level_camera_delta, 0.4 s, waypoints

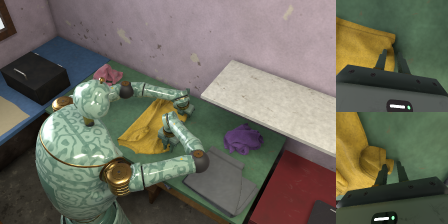R -2 1274 961, -6 100 -5, 83 2 -56, 26. L 100 1270 1203, 17 94 30, 83 3 -55, 28. Base. Camera 1296, 0 72 69, 100 0 0

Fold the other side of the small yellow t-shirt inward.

R499502500 L501502501500500500500 B500500500
